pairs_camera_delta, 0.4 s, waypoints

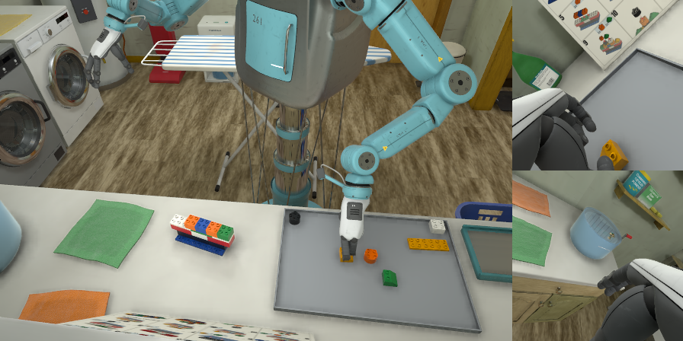R -434 -285 1090, 5 73 68, -73 49 -48, 96, tips 15 -12 123, 21 106 124, 4 106 125. L 216 188 881, 4 73 68, 13 -68 72, 23, tips 17 -20 106, 17 -73 108, 6 -44 74. Base. Camera 794, -5 -73 -68

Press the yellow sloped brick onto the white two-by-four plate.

R: position x=+0 y=+0 z=+0 | L: position x=+14 y=+3 z=+0 rotation rx=-0.5 ry=-0.9 rz=-1.1 grip=+1 thumb thumb_x=+0 thumb_y=+0 thumb_z=+0 index index_x=+0 index_y=+0 index_z=+0 middle middle_x=+0 middle_y=+0 middle_z=+0 | base forward=+0 left=+0 turn_left=+0.0
